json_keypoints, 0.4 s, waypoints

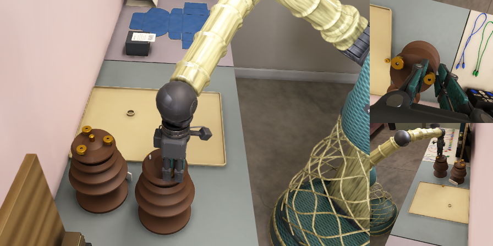R 908 -66 1064, 0 0 -100, 59 80 0, 25. Base. Camera 1189 420 1765, -39 -62 -69, -87 49 5
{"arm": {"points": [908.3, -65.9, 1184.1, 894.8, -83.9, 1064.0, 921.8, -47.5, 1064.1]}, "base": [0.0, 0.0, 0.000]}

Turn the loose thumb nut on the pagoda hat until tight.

{"arm": {"points": [919.6, -59.6, 1183.7, 899.2, -60.2, 1063.7, 940.2, -60.1, 1063.7]}}
